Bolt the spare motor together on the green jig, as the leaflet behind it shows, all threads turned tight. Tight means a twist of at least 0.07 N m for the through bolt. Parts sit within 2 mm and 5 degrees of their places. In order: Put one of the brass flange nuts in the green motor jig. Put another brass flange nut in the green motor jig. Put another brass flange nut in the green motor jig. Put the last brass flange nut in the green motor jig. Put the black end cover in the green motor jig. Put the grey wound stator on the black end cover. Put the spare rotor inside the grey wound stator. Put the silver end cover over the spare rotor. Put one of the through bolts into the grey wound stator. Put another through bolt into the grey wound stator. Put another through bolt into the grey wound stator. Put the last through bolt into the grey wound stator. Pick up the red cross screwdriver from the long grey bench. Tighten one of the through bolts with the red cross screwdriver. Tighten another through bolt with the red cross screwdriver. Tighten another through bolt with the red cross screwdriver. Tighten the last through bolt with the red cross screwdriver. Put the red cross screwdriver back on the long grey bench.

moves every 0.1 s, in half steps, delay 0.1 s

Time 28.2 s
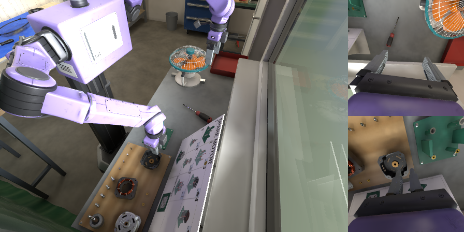C549 R480670343500600500540499591022e418563320 L544612436500600500546500589094e479519473

R462512377498492501500e438522472
R462514377500492500500e444526476
R464522381500494500500e452528482
R468528392500494500500e467530487
R477536423
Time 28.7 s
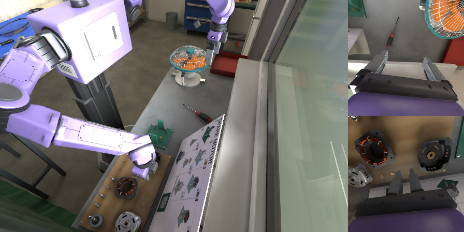C549 R473674316500600500535500594022e405569313 L544612436500600500546500589094e479519473

R488540457
R496530484
hold
hold
hold
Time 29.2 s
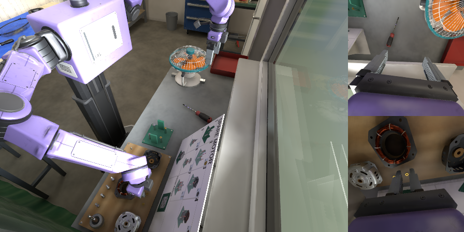C549 R470680305500600500534500594022e404573312 L544612436500600500546500589094e479518473

hold
hold
hold
hold
R506510500500506500496
